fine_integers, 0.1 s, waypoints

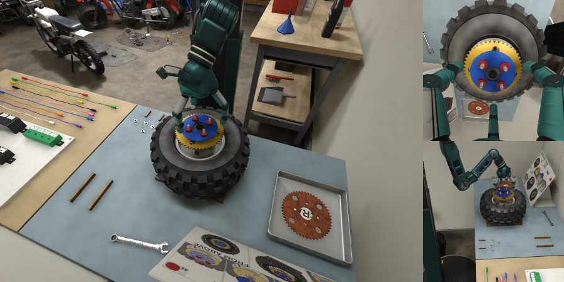R 422 56 238, 1 0 -100, -85 52 -1, 120, tips 0 -69 153, 59 34 152, -59 34 153. Base. Camera 811 174 615, -63 -13 -77, -22 98 1
42216,5642,23781,-15316,27349,-114,11987,0,-6860,15273,5878,3394,15240,-5908,3411,15259,0,0,0

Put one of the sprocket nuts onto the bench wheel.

42226,5677,25447,-15361,27418,-22,11992,0,-6845,15265,5839,3383,15226,-5997,3416,15248,-93,0,1
